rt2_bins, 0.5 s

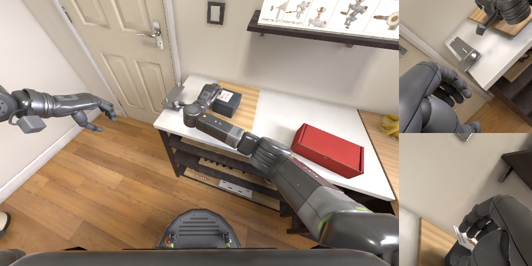R 674 -61 89, 65 -36 -67, 59 -32 74, 30, tips 15 24 125, 21 69 125, 4 69 126, -12 70 122, -27 72 109. L 403 307 192, 11 -8 -99, -81 57 -14, 35, tips 15 -22 124, 21 -72 125, 4 -72 125, -12 -73 122, -27 -75 110. Base. Camera 105 2 536, 60 -1 -80, -1 -100 0

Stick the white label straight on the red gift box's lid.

0 128 128 128 128 128 128 225 128 136 128 128 121 128 128 119 128 128 121 128 128 121 128 128 128 128 128 128 128 161 128 128 128 128 128 128 128 128 128 128 128 128 128 128 128 128 128 128
